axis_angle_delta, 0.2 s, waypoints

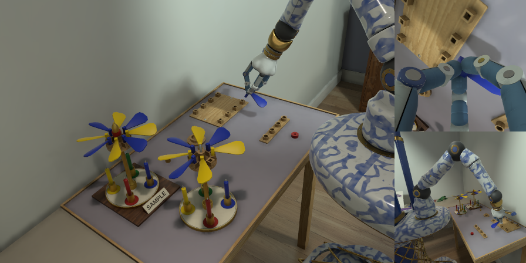R 587 -106 94, 39 29 -87, -90 -8 -42, 2, tips 0 -6 145, 10 4 146, -9 4 146. Base. Camera -152 776 761, 62 -52 -59, -69 -71 -10

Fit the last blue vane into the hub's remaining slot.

position: -2.1 3.3 1.7; rotation: -0.42 -0.20 0.89 25.4; gripper: 0.0; thumb: 0.0 0.4 -0.2; index: -1.1 -0.4 -0.5; middle: 1.1 -0.3 -0.5
base: 0.0 0.0 0.0
